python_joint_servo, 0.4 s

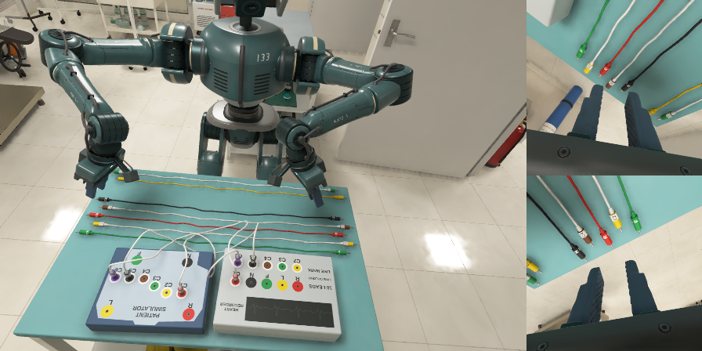R joints 111 47 -115 95 86 -95 -31, 498 -333 128, 4 -40 -92, 97 -21 13, 26. L joints 111 34 -111 100 89 -98 -6, 481 227 137, 9 43 -90, -91 -32 -25, 26. Torso joints 369. Base. Camera 981 55 708, -71 4 -71, -3 100 9
right.servo_j([1.945, 0.812, -2.014, 1.658, 1.493, -1.652, -0.543])
right.gripper.move(0.026)
left.servo_j([1.931, 0.591, -1.945, 1.742, 1.546, -1.712, -0.105])
left.gripper.move(0.026)
torso.move(0.369)
base.move(0.000, 0.000, 0.000)

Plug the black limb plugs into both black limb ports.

right.servo_j([1.893, 0.721, -2.187, 1.826, 1.325, -1.828, -0.491])
left.servo_j([1.894, 0.544, -2.158, 1.801, 1.433, -1.847, -0.344])
